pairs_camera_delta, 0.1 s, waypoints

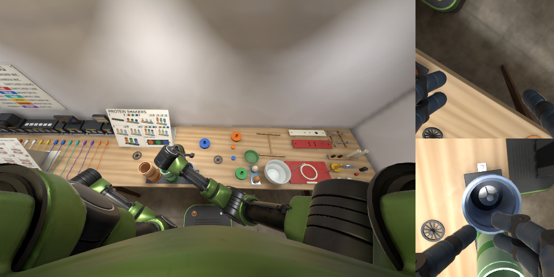R -135 139 774, 11 55 83, -6 83 -55, 15, tips 0 -17 146, 12 15 146, -12 15 147. L -520 303 698, 0 50 86, -88 42 -24, 76, tips 0 47 146, 12 -46 147, -12 -46 147. Base. Camera 968, 0 -51 -86

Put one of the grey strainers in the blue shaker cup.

R: position x=-8 y=-4 z=+1 rotation rx=+1.2 ry=+10.5 rz=+11.7 grip=+1 thumb thumb_x=+0 thumb_y=+0 thumb_z=+0 index index_x=+0 index_y=-1 index_z=+0 middle middle_x=+0 middle_y=+0 middle_z=+0 | L: position x=+1 y=+0 z=+0 rotation rx=-0.1 ry=-0.1 rz=+0.2 grip=+1 thumb thumb_x=+0 thumb_y=+0 thumb_z=+0 index index_x=+0 index_y=+0 index_z=+0 middle middle_x=+0 middle_y=+0 middle_z=+0 | base forward=+0 left=+0 turn_left=+0.0
